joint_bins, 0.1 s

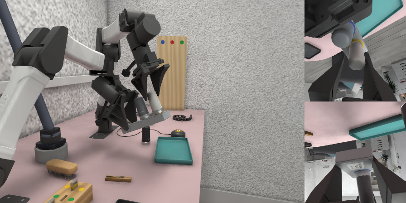R joints 79 34 72 77 147 91, 253 78 110, 82 -19 -55, 20 98 -5, 64. L joints 47 9 73 75 102 -5, 326 74 219, 41 -13 -90, 71 66 23, 43. Camera 455 -573 317, -19 97 -18, 98 19 2

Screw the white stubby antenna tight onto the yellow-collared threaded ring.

128 128 128 128 128 128 182 122 127 129 128 126 166 147
